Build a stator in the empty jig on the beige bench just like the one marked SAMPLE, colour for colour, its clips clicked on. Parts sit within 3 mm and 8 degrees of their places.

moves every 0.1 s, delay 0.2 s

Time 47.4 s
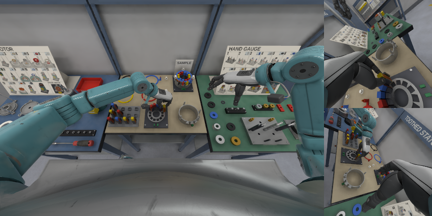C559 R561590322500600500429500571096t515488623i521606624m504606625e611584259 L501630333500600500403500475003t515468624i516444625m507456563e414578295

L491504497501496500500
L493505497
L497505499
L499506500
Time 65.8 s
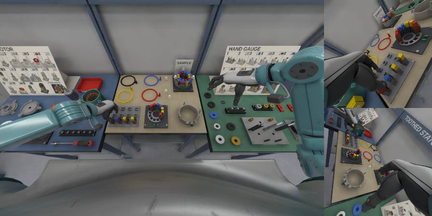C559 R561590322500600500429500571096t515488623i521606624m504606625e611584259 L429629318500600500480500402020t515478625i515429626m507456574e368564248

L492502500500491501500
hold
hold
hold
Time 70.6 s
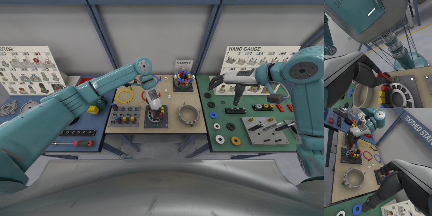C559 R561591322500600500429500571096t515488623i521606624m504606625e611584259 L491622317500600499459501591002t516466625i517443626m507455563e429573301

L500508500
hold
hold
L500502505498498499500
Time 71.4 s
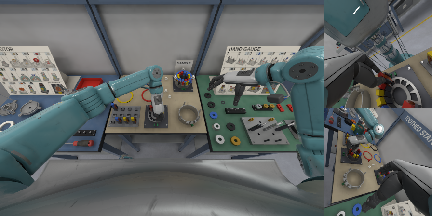C559 R561591322500600500429500571096t515488623i521606624m504606625e611584259 L491631320502600496472504596002t516466625i517443626m507455563e436574301

L500507500
L500507500
L500506500
L500504500
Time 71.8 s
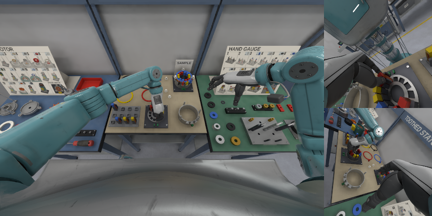C559 R561590322500600500429500571096t515488623i521606624m504606625e611584259 L491634320501600496471504596002t516466625i517443626m507455563e437575301

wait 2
L500501500t502490497i501511496
Lt501497499i500504499
L500502500t500501500i500499500
L500501500t500501500
L500497500t500502500i500498500
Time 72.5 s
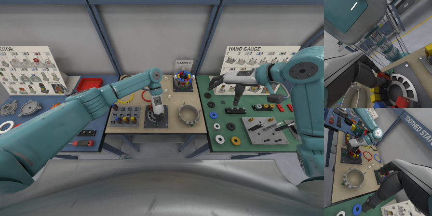C559 R561590322500600500429500571096t515488623i521606624m504606625e611584259 L491636320501600496471504596004t516468625i516442626m507455563e437575300

L497493499500501500500t500502500i500498500e493495503
L480489498501505500500t500505500i499493500m500500502
L461487496501510500500t500510500i499489499m500499504
L448491495501512500500t500508500i499489499m500500505
L444496494501513501500i499493499m500502508
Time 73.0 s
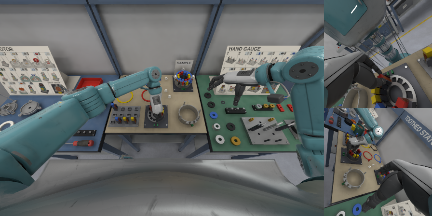C559 R561590322500600500429500571096t515488623i521606624m504606625e610584259 L486632320501600498476503597010t516471625i516437626m507455564e428573301

L442499494501514501500t499501500m499502507e456487495
L446499494501514500500e460483495
L466499497
L488500499500503501500i500501500m500500502
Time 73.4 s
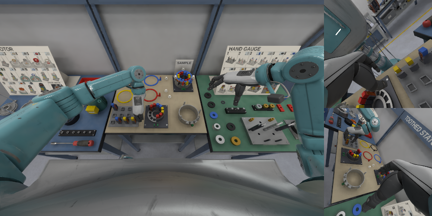C559 R561590322500600500429500571096t515488623i521606624m504606625e611584259 L462630317500600500495500600020t515478625i515428625m506457572e410569298

hold
L501500500
hold
L499503500t500493499i500505500
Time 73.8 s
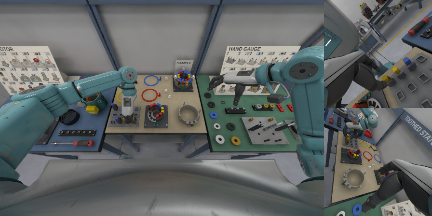C559 R561591322500600500429500571096t515488623i521606624m504606625e611584259 L456630317500600500500500600020t515478625i515429625m506457574e408569298

L500509500
L500513501t500494500i500505500
L500514501t500496500i500505500
L500511501t500497500i500505500
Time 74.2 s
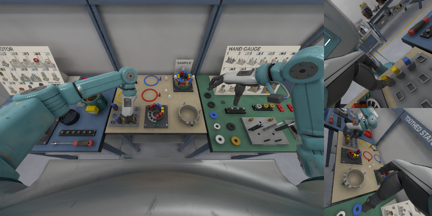C559 R561590322500600500429500571096t515488623i521606624m504606625e611584259 L456633317500600500500500600013t515472624i515433625m506457574e409570297

Lt500496500i500505500
Lt500496500i500505500
Lt500496500i500505500
Lt500496500i500505500
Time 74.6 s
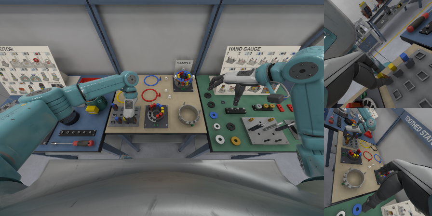C559 R561590322500600500429500571096t515488623i521606624m504606625e611584259 L456636317500600500500500600006t515469624i516438626m506457574e410571297

Lt500499500i500501500
Lt501495498i501505498m500500499
Lt501491497i502509497m500500497
L500497500t501488496i502512496
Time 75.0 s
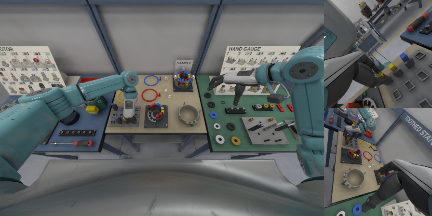C559 R561590322500600500429500571096t515488623i521606624m504606625e611584259 L456636317500600500500500600003t515467625i516441626m506457574e410571297

L500492500m500500497
L501482500500495500500t501488496m500500497
L502469501500485500500m500500497
L505464505500476500500m500500497
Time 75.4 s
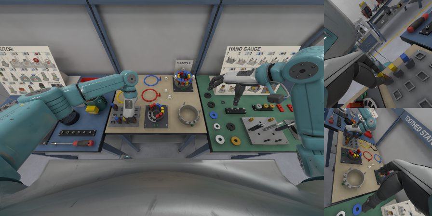C559 R561590322500600500429500571096t515488623i521606624m504606625e611584259 L456634317500600500499500600002t515466624i516442625m506456571e409570297

L510468509500470499500
L517477514499467499500t501489497m500500497
L522486518499466500500e498496501
L525493520500466500500
